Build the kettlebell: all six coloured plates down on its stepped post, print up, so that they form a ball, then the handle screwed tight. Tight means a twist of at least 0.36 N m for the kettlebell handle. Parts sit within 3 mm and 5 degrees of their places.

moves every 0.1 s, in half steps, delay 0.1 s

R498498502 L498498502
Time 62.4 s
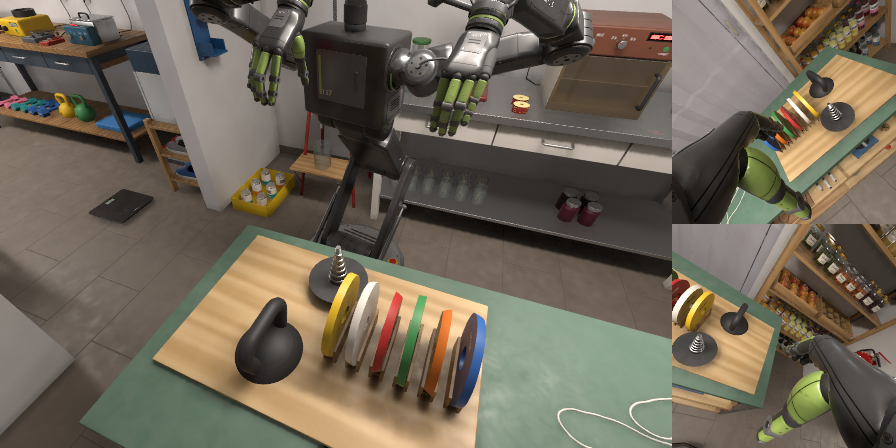C542 R476561419500600501448500415096t515488623i521606624m504606625r487607622l472604602e427530483 L553565399500600500552500586096t515512623i521394624m504394625r487393622l472396602e627547454

hold
R500498504 L496498500498502500500
L494498494494504502500
L490498488492504504500
L486498484490506506500e502512494
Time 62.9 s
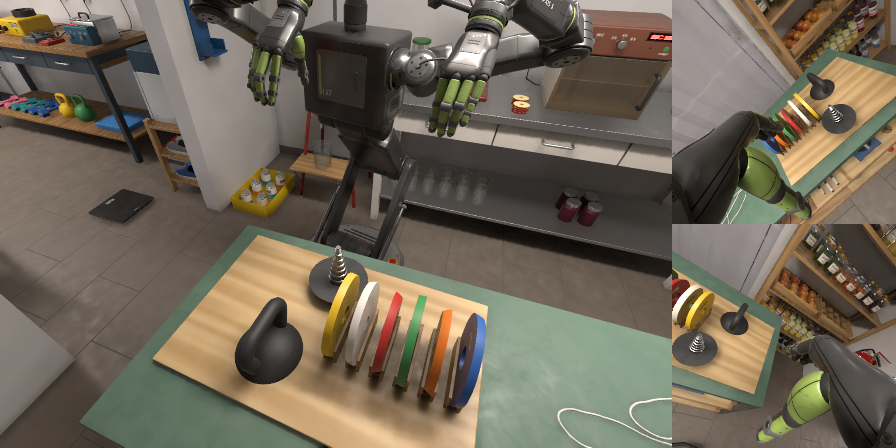C542 R476561419500600501448500415096t515488623i521606624m504606625r487607622l472604602e427530483 L552565397499600497553504585096t515512623i521394624m504394625r487393622l472396602e627548453

L484496478486510506500e502512494
L480496474482512508500e502520490
L476494470480512510500e502524486
L470494466476514510500e500526482
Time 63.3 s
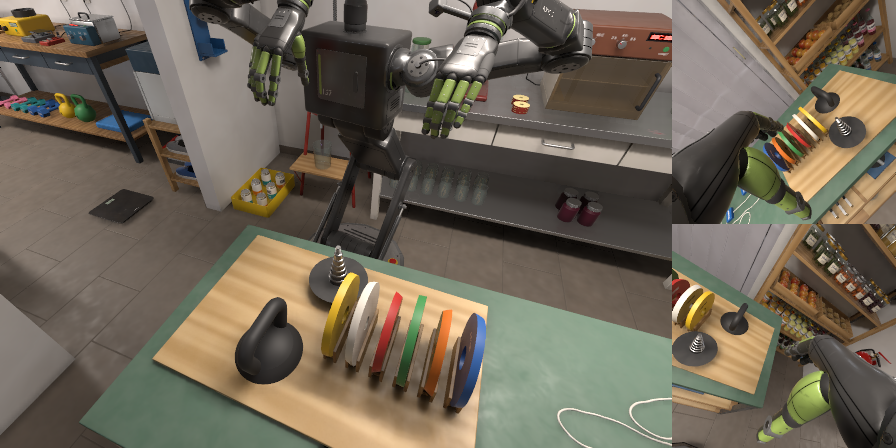C542 R476561419500600501448500415096t515488623i521606624m504606625r487607622l472604602e427530483 L548565391492599485560517579096t515512623i521394624m504394625r487393622l472396602e627552451

L466492464472516510500e500530480
L462488464468520512500e498532480
L458484464464522512500e498534480
L452482466460522512500e496536476
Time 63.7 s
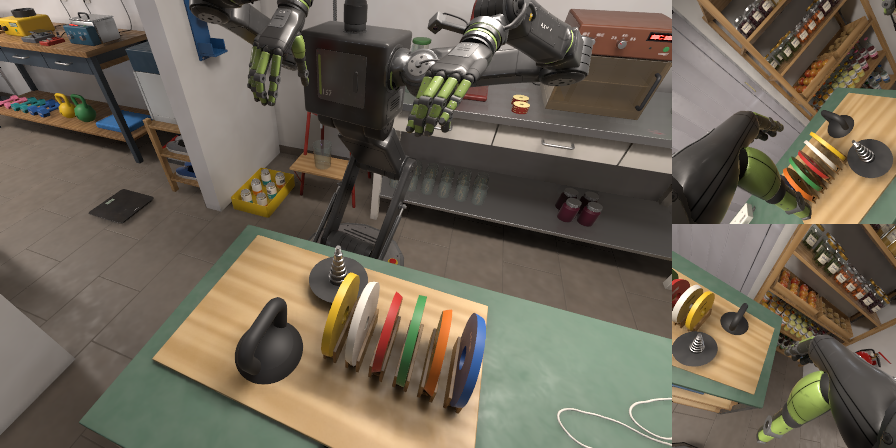C542 R476561419500600501448500415096t515488623i521606624m504606625r487607622l472604602e427531483 L540563381481592465568538563096t515512623i521394624m504394625r487393622l472396602e627558446

L446478470456524512500e494538474
L440474474452526514500e492536474
L436470482450528514500e488536472
L432462494446530514500e484534470
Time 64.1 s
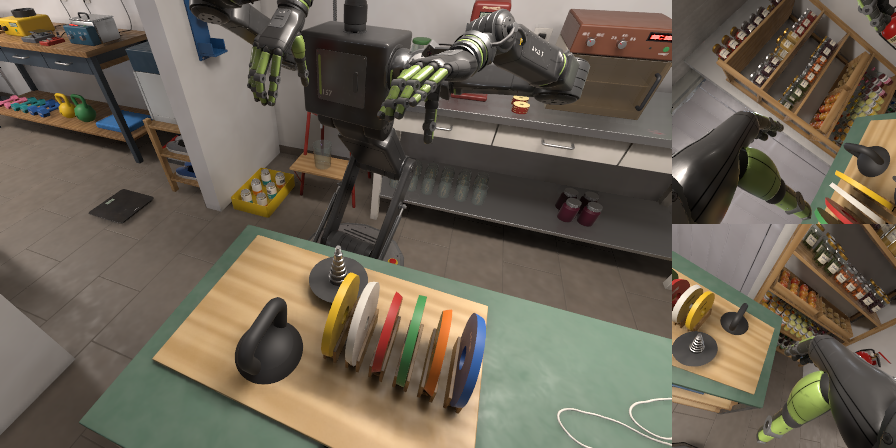C542 R476561419500600501448500415096t515488623i521606624m504606625r487607622l472604602e427530483 L527557374464572441572561531096t515512623i521394624m504394625r487393622l472396602e624567440

L430460502440530512500e482538470
L438450506428526510500e480534470
L456438502416516504500e482526474
L478430498410504498500e486516480
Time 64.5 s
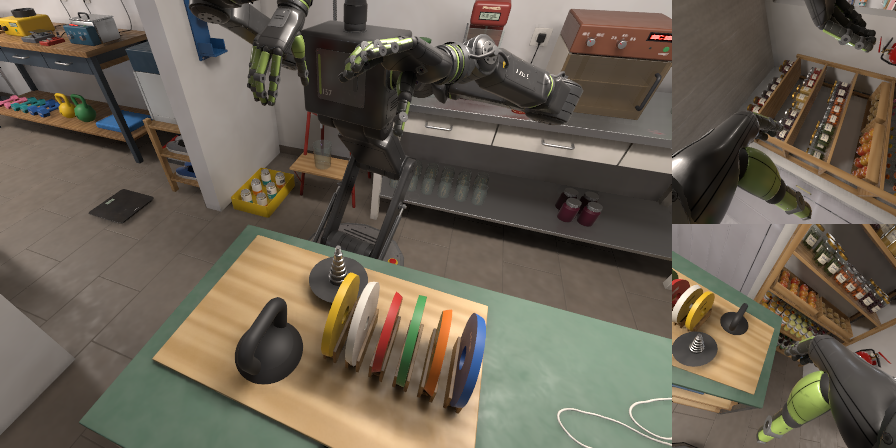C542 R476561419500600501448500415096t515488623i521606624m504606625r487607622l472604602e426530483 L514546373449533421571568482096t515512623i521394624m504394625r487393622l472396602e620575433

L490428498406498494500e490510484
L490434508404496490500
L486440520402494488500
L482448530402492486500
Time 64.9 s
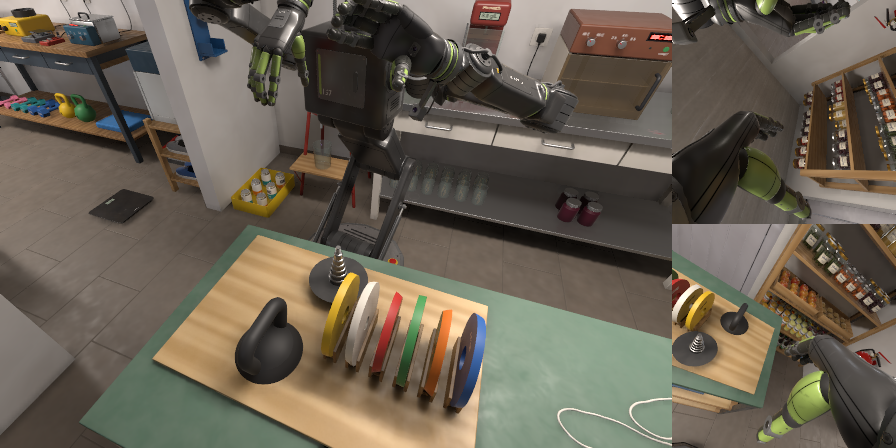C542 R476561419500600501448500415096t515488623i521606624m504606625r487607622l472604602e427530483 L512530374451476416576535445096t515512623i521394624m504394625r487393622l472396602e617577429

L478462540400494484500
L474474548398494482500
L468484554394492480500
L464490554392488482500
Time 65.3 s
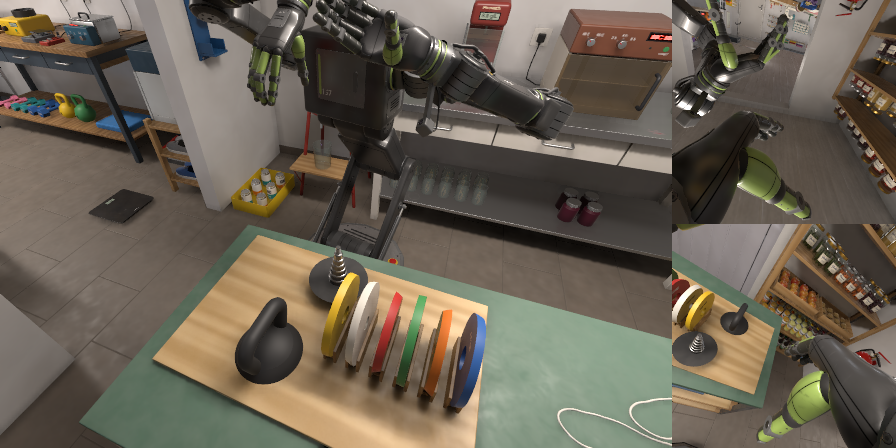C542 R476561419500600501448500415096t515488623i521606624m504606625r487607622l472604602e427530483 L506522384447430452580478445096t515512623i521394624m504394625r487393622l472396602e613579425

L462496554392488482500
L460506552390488482500
L456520550390488482500
L454532542392488480500
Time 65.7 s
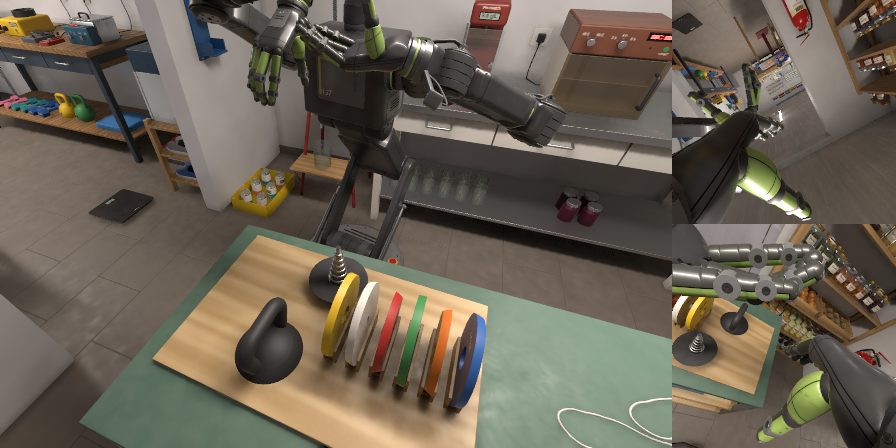C542 R476561419500600501448500415096t515488623i521606624m504606625r487607622l472604602e427530483 L497524397438422511577437489096t515512623i521394624m504394625r487393622l472396602e606579419

L454540534392490478500
L456548524394492476500
L458554514396494474500
L464556502400496474500
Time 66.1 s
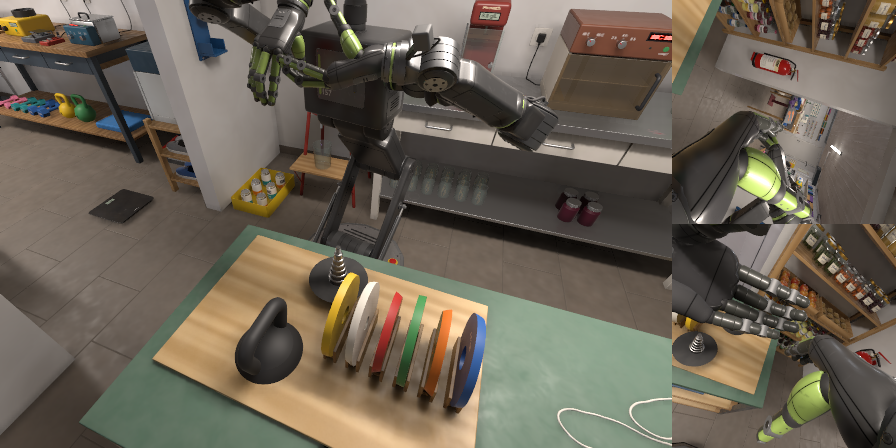C542 R476561419500600501448500415096t515488623i521606624m504606625r487607622l472604602e427530483 L487536404425464555564439547096t515512623i521394624m504394625r487393622l472396602e599578414

L468558490404496472500e470478482
L470558480404498468500e470472482
L466554484404506466500e462466482
L460550500416516466500e460458482
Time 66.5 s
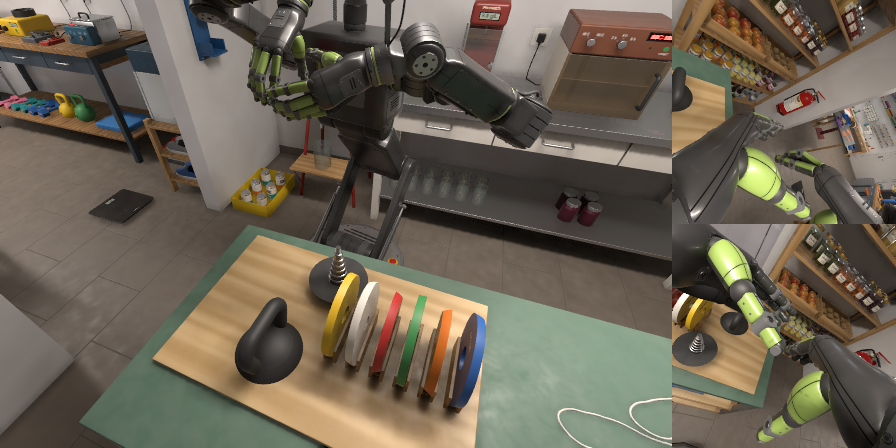C542 R476561419500600501448500415096t515488623i521606624m504606625r487607622l472604602e427530483 L480552400424526560554472580096t515512623i521394624m504394625r487393622l472396602e592572410

L458542516432522468500e458452484
L464536520442524470500e464448490
L472534516444526472500e466446494
L482532510448524472500e470450498
